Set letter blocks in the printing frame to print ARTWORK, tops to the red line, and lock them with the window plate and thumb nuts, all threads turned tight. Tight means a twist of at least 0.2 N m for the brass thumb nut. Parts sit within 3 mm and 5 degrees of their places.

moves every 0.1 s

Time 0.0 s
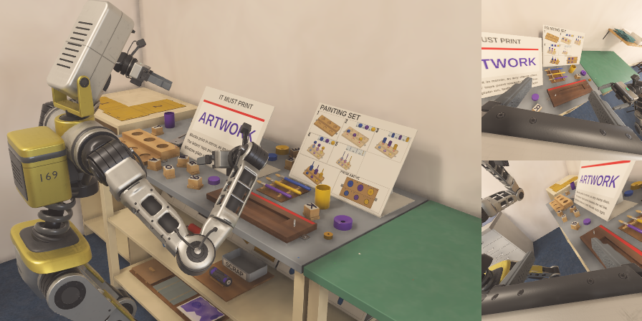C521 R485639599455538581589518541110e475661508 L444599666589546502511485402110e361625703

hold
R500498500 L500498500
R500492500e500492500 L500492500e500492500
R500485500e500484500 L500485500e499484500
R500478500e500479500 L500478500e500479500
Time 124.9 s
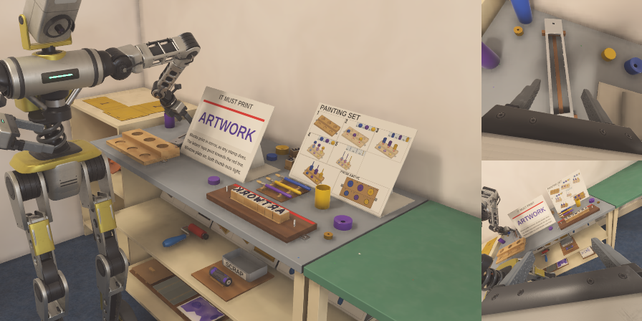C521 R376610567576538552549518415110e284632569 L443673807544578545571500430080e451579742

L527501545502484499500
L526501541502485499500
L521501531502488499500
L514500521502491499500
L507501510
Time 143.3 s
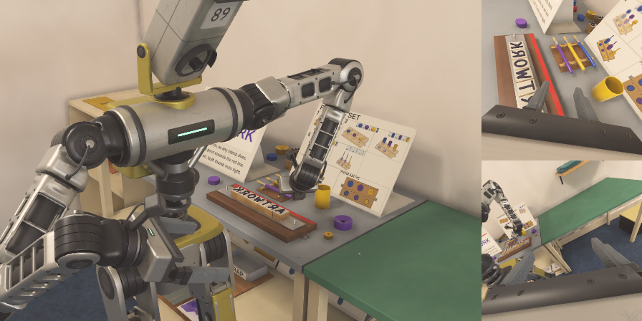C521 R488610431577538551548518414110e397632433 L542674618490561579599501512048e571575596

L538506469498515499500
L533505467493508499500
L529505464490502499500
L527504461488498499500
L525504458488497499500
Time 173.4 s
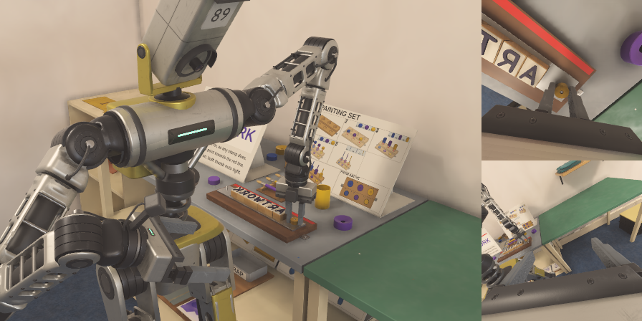C521 R488610431577538551548518414110e397632433 L542686593500600500585500447025e556563609

L500500500500552500500
L499500500500539500500
L500500500500483500500
hold
hold
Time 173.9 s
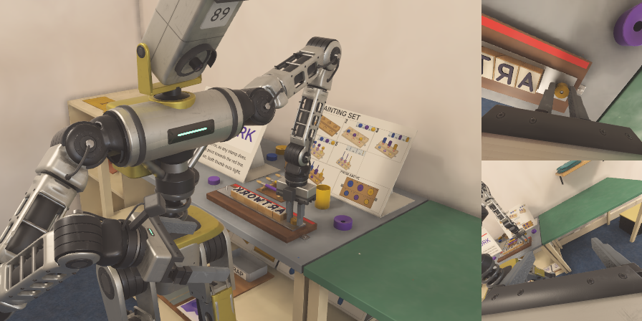C521 R488610431577538551548518414110e397632433 L542686593500600500576500435025e558563607

hold
hold
L500500500500520500500
L500500500500540500500
L500500500500549500500
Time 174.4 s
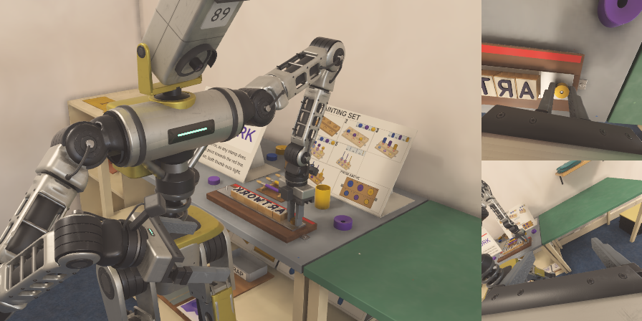C521 R488610431577538551548518414110e397632433 L542686593500600500555500416025e560563605

L500500500500549500500
L500500500500549500500
L500500500500547500500
L500500500500536500500
L500500500500523500500
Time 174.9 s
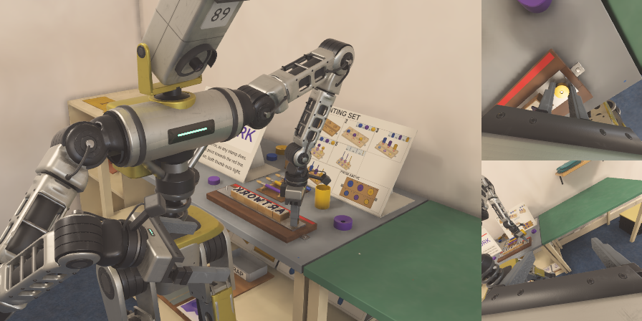C521 R488610431577538551548518414110e397632433 L542686593500600500471500404025e565563600

L500500500500517500500
L500500501500516500500
L500500501500516500500
L500500501500518500500
L500500501500530500500
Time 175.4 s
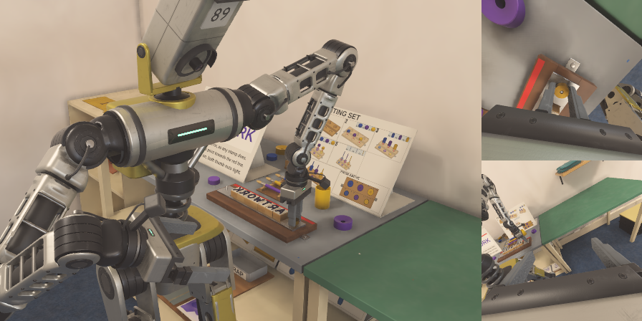C521 R488610431577538551548518414110e397632433 L542686592500600500441500419025e567564598

L500500501500542500500
L500500501500548500500
L500500501500547500500e505502493
L500500501500535500500
L500500501500523500500
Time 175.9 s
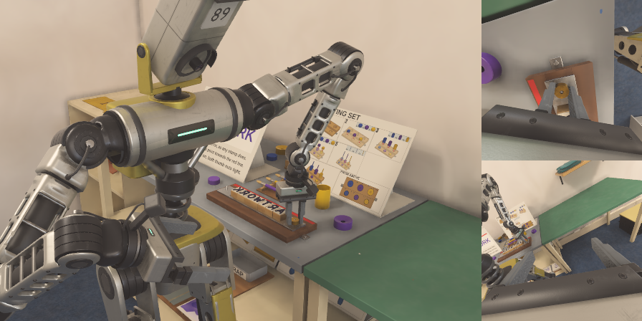C521 R488610431577538551548518414110e397632433 L542686592500600500402500481025e570565593

L500500501500518500500
L500500501500517500500
L500500501500516500500
L500500501500518500500
L500500501500529500500
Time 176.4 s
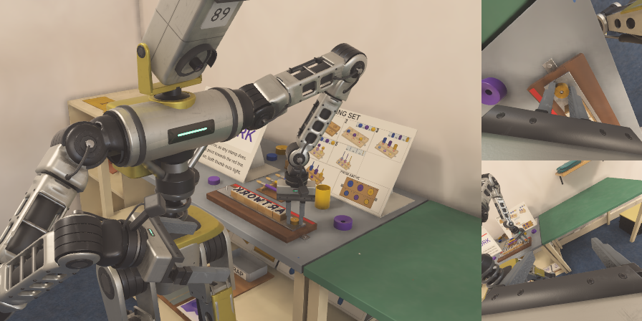C521 R488610431577538551548518414110e397632433 L542687592500600500401500516025e571566591

L500500501500538500500
L500500501500528500500
hold
hold
hold
L500500501500500500513
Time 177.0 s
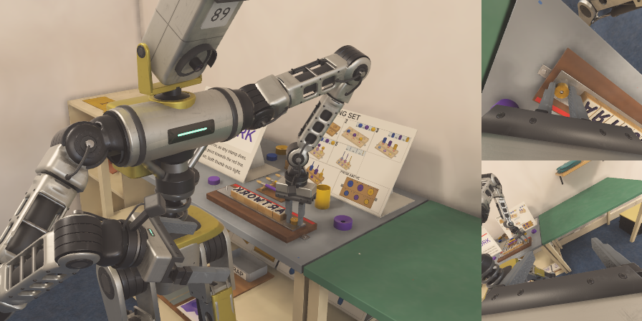C521 R488610431577538551548518414110e397632433 L542687592500600500411500547025e573567588

hold
hold
hold
L500500500500487500500
L500500500500466500500
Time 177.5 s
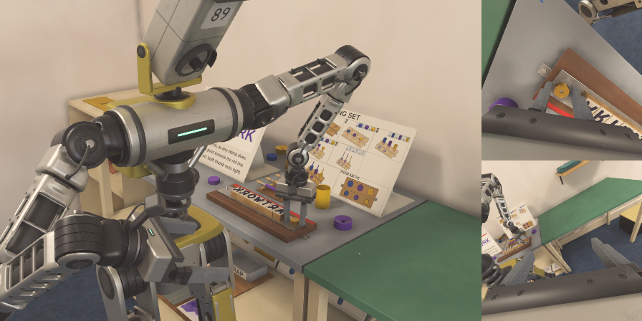C521 R488610431577538551548518414110e397632433 L542687593500600500411500545038e573567589

L500500499500451500500
L500500500500447500500
L500500500500446500500
L500500500500446500500
L500500500500446500500
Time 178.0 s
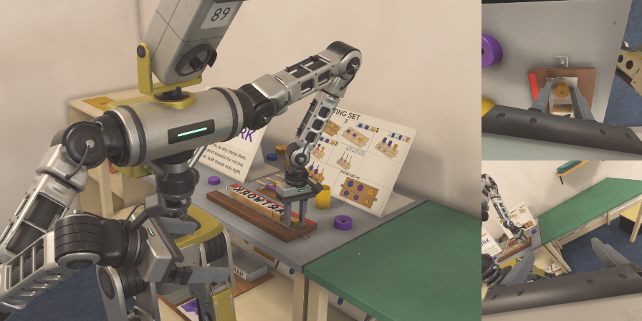C521 R488610431577538551548518414110e397632433 L542687593500600500409500458038e568565595

L500500500500446500500
L500500500500446500500
L500500499500446500500
L500500499500446500500
L500500500500446500500
